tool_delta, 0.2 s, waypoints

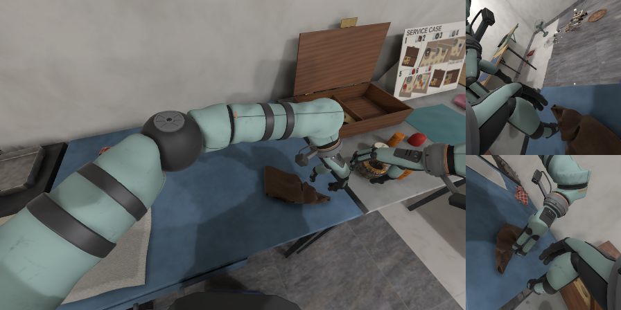R 328 376 248, -13 98 12, -71 -18 68, 40, tips 13 13 104, 18 65 105, 4 65 105. L 238 419 246, -10 99 6, -91 -12 41, 36, tips 12 -15 104, 18 -64 105, 3 -64 105. Base. Head 2 38. Camera 1285, -1 77 64, 100 1 0

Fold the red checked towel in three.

R500500500500500500499t500500500i500500500m500501500 L498524492503500484501t500500500i500500500m500500500 B500500500 E500500
